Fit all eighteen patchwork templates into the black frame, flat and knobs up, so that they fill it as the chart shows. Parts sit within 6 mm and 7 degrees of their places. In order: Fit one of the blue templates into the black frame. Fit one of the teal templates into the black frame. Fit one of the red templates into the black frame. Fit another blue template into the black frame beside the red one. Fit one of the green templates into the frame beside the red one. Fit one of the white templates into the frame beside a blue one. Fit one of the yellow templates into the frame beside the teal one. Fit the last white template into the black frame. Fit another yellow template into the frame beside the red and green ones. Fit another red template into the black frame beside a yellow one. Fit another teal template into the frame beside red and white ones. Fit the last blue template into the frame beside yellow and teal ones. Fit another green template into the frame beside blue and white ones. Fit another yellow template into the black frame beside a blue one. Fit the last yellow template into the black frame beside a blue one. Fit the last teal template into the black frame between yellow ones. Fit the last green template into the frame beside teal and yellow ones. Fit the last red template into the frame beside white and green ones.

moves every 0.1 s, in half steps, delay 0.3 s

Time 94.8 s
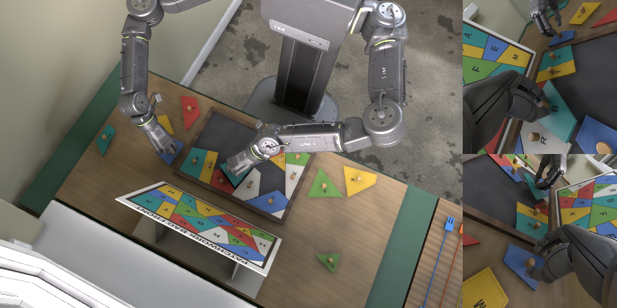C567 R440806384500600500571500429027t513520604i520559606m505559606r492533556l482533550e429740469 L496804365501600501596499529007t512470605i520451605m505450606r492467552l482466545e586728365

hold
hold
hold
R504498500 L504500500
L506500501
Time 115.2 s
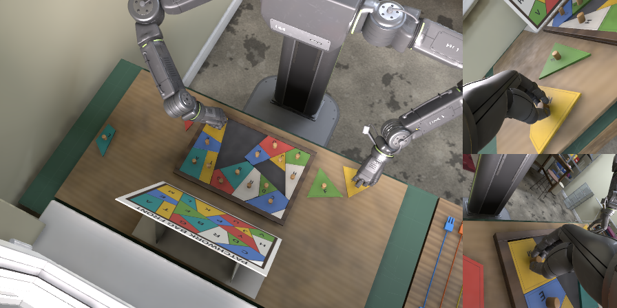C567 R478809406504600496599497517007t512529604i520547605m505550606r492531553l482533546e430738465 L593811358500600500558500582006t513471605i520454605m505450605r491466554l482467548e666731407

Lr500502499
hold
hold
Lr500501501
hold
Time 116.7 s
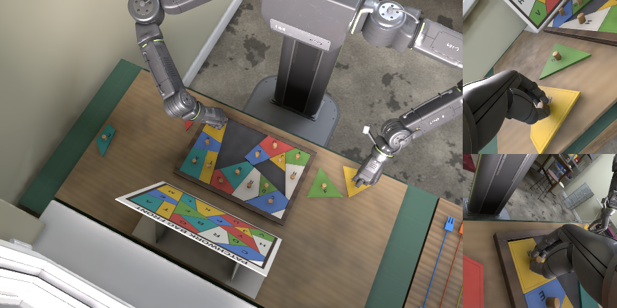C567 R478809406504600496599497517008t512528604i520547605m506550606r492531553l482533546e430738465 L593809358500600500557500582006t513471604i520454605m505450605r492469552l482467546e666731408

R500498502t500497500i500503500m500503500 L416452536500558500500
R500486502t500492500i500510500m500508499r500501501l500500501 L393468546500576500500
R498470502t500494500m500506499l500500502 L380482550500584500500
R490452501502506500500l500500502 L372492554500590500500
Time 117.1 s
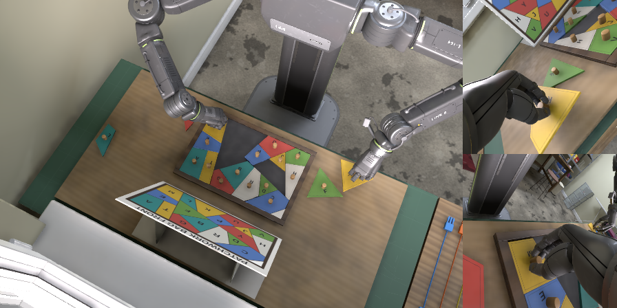C567 R478809406504600496599497517013t512526604i520550605m506553606r492531553l482533546e430738465 L584800361500600500572500570006t513471604i520454605m505450605r492469552l482467546e665730406

R476444500506514503500r499502502l500500503 L368496555500592502500
R448456495508530505500e489472525 L368498555500592502500e397498387
R417472490508546505500r500501500e489478533 L368500555500592502500
R383488486506564503500r500501500e487486549 L368500555500592500500
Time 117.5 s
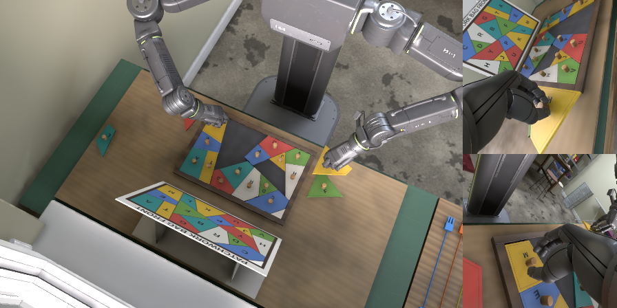C567 R477803406503600497599498514026t512520604i520558605m506559605r492532554l482533549e429736467 L564798370501600500596499527006t513471604i520454605m505450605r492469552l482467546e655731391

R359496484504578502500e486490557 L368500555500592500500
R347500485502586500500 L366498555500592502500
R341500484500588500500 L368498555502592502500
R341498482500590502500 L368496555502592502500
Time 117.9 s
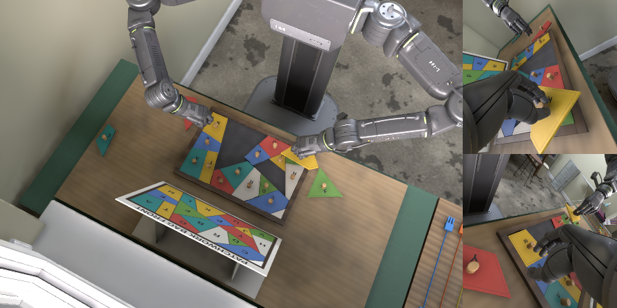C567 R460800404501600500598499482027t512520604i520558605m506559605r492533555l482533550e427732475 L542798378501600500597499474006t513471604i520454605m505450605r492469552l482467546e634730374

R339498482500590502500 L372500556502590502500e322526470
R341498482500590502500 L382508551500582502500
R339500484500590502500 L399516544500570502500
R341502484500590502500 L428524533500550502500
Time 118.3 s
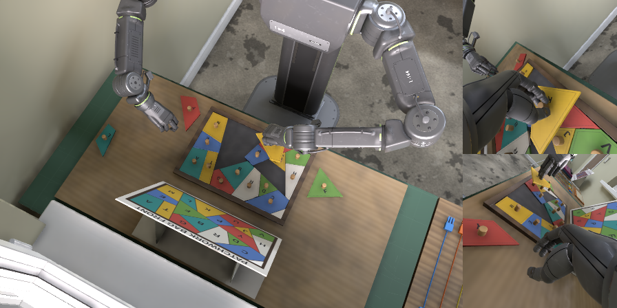C567 R433800401501600501577500436027t512520604i520558605m506559605r492534555l482533550e426733483 L520798387501600500570499429006t513471604i520454605m505450605r492469552l482467546e606734365

R343504482500588504500e503502472 L456528522500532502500
R355512482500584504500 L479530510500516502500
R369520483500576504500 L493528505
R399528488500558504500 L500520502
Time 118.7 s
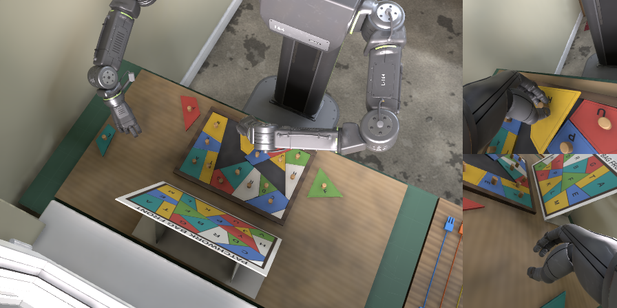C567 R406800399502600501535500406027t512520604i520558605m506559605r492534555l482533550e426733482 L506802393501600500543500410006t513471604i520454605m505450605r492469552l482467546e585739366

R431528491500540504500 L502510500
R462520496500524504500
hold
R498502500500504502500
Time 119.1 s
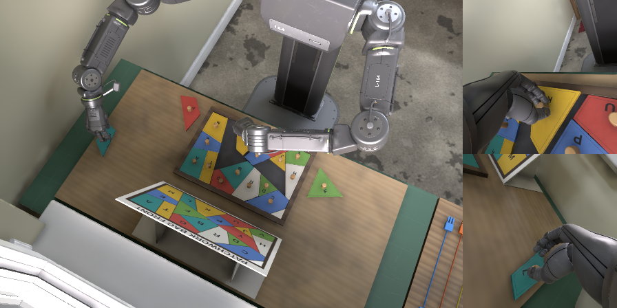C567 R387804396502600500499500400027t512520604i520558605m506559605r492534555l482533550e428736475 L505806394501600500540500408006t513471604i520454605m505450605r492469552l482467546e583742367

hold
hold
hold
hold
hold
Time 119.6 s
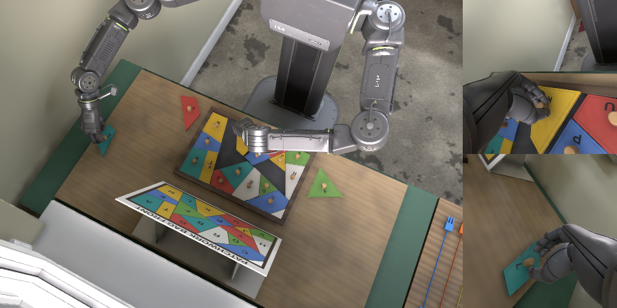C567 R385806396501600500494500400027t512520604i520558605m506559605r492534555l482533550e428737473 L505806394500600500540500408006t513471604i520454605m505450605r492469552l482467546e583742367

R506496501 L504498500
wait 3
R504508500t500503500i500498500m500497500 L506504503502502504500
R506518501t500505500i500495500m500495500 L506508503501502508500
R506524501 L506510503
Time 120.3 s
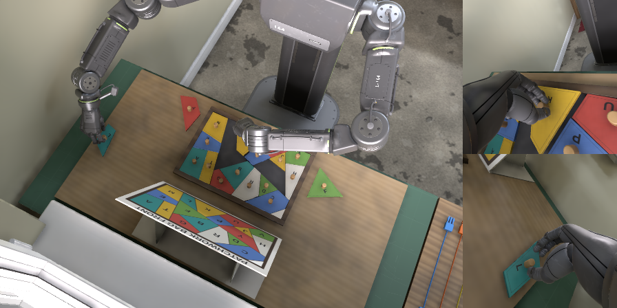C567 R385806396500600500494500400027t512520604i520558605m506559605r492534555l482533550e428737473 L505806394500600500540500409006t513471604i520454605m505450605r492469552l482467546e583742367

R504522500t500504500i499495500m500495500 L504510502
R504516502t500504500i499495500m500495500 L504510502
R504508502498500502500t500504500i500495500m500495500 L504510502
Rt500504500i500495500m500495500 L506508503
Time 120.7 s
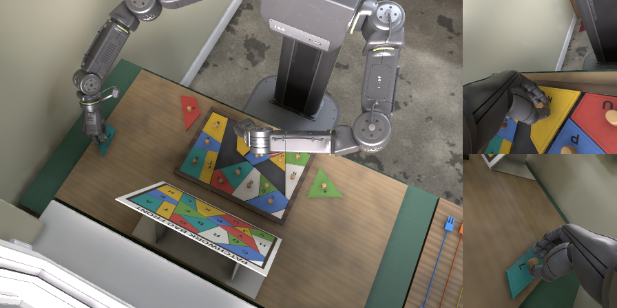C567 R385809396501600500494500400017t512525604i520553605m506554605r492534555l482533550e429739472 L506808394497600501539502408006t513471604i520454605m505450605r492469552l482467546e584743367

Rt500501500i500495500m500499500 L508506503
Rt500499500i500495500 L508502501
Ri500494500 L506500501
R502498500t501506499i500499499m500497499
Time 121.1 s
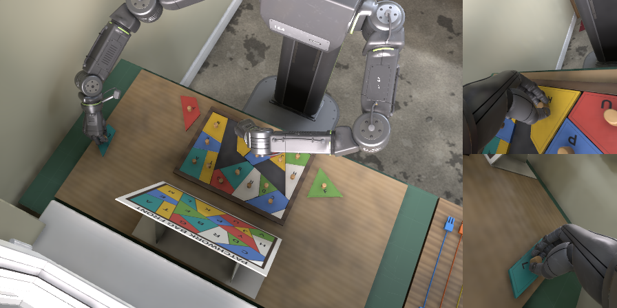C567 R385811396500600499494499400009t512527605i520548606m506550606r492534555l482533550e429740473 L506809394497600501540502408006t513471604i520454605m505450605r492469552l482467546e585744367

Rt501509498i499499499m500496499r500500498l500500498
hold
Rt500508498i499498499m499495498r500500497
Rr500498499
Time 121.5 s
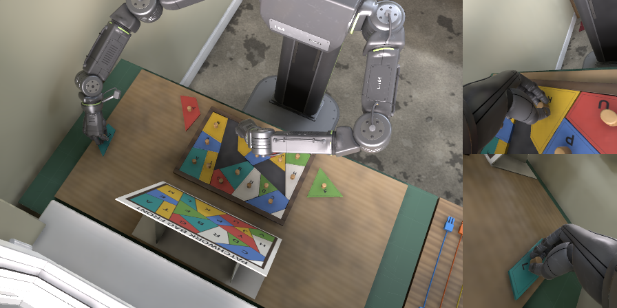C567 R385811396500600499494499400008t513527605i520545606m506549605r492534555l482533550e429740473 L506809394497600501540502408006t513471604i520454605m505450605r492469552l482467546e585744367

hold
Rr500498499
Rr500499500
Rr500499500
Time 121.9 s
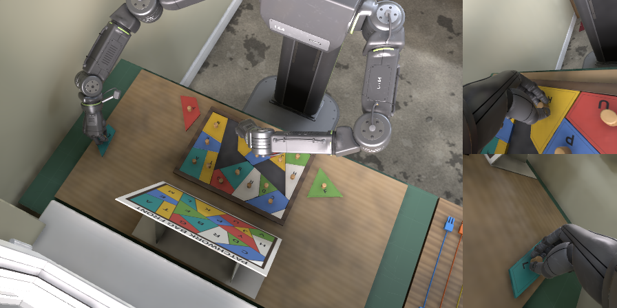C567 R385811396500600499494499400007t513529605i520546605m505550606r492532553l482533548e429740472 L506809394497600501540502408006t513471604i520454605m505450605r492469552l482467546e585744367

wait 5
R504484502 Lt500497499i500501499m500502499
R506468503 L504502502t500501500i500501500m500501500
R520452502500498500500 Li500499500m500499500
R542442502e487454531 Lt500501500i500498500m500498500
R578442504502494500500e487442547 L502500500t500502500i500497500m500497500
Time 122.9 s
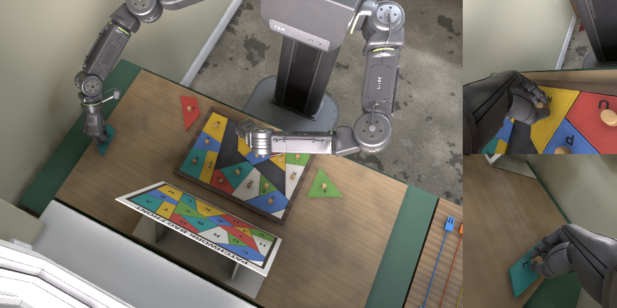C567 R385810396500600499494499400007t513529605i520546605m505550606r492531553l482533548e429740473 L506809394497600501540502408006t513471604i520454605m505450605r492469552l482467546e585744367

R612448507502490500500 L502496500t500503500i500496500m500497500
R642466508500488498500 L502484500t500507500i500490501m500493500r500499501l500500501
R660482510500486498500 L504468500r500498502
R672492509500486498500 L511452495500500498500i500493500l500500501e509468493
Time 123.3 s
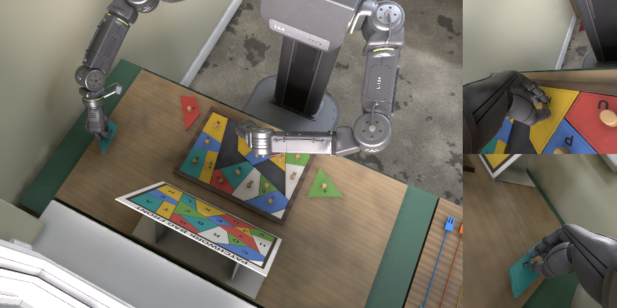C567 R393801396499600500496500400007t513529605i520546605m505550606r492531553l482533548e426730481 L507810394497600501540502408011t513474604i520451605m505447605r492469552l482467546e585745367

R676496509500486498500 L523444486498498496500r500498502l500500501
R676496509500486498500 L548454467498496496500r500499501l500500501
R676496509500486498500 L578470447498494496500r500499501l500500501
R676496509500484498500 L606486428500492496500l500500501e601488498
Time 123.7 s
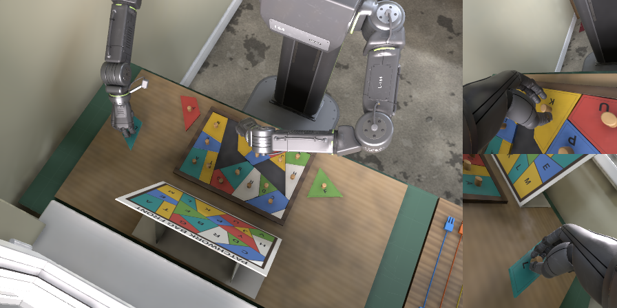C567 R414798397499600500502500400007t513529605i520546605m505550606r492531553l482533548e426726487 L507806394497600501540502408025t513479605i520442606m505441605r492468554l482467547e586742366

R676498507500484498500 L627494414500490498500l501500501e618484504
R676498507500484498500 L638498405500488498500l501500501
R672500509500486498500 L644500402500488500500l500500501
R668508509498486498500 L644502402500488500500l500500501
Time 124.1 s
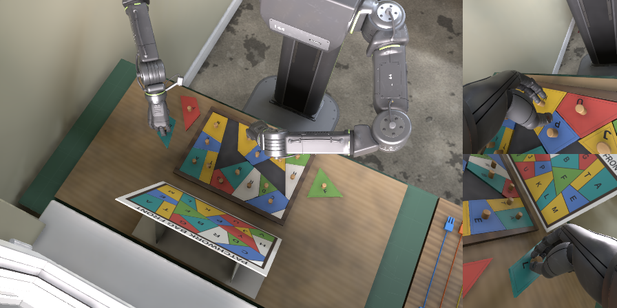C567 R446798398499600500511500401007t513529605i520546605m505550606r492531553l482533548e426724486 L520800384500600500543500410026t513480604i520441605m505441605r492466555l482467549e602737365

R660518510498488498500 L644506404500488498500e596496530
R638526508498488498500 L636514409500488498500e576496528
R608530507 L621524417500490498500e556500524
R568530505498494498500 L595530437500492498500e536506518
